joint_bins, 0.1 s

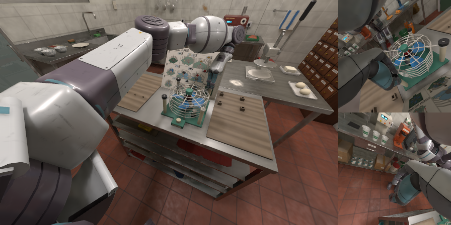R joints 167 53 -136 89 -46 115 32, 619 -439 284, 0 0 -100, -100 9 0, 36, tips 21 30 153, 30 86 155, 6 86 155. L joints 131 32 -107 54 126 -115 -142, 812 301 144, 0 -1 -100, 97 24 -1, 15, tips 29 -39 153, 27 -75 155, 6 -74 154. Torso joints 363. Base. Head 45 45. Camera 214 58 496, 50 50 -70, 71 -71 0

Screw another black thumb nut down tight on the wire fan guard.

128 128 128 128 128 128 128 76 128 128 128 128 128 128 128 128 128 128 128 128 128 128 128 128 0 128 128 128 128 128 128 128 128 128 128 128 128 128 128 128
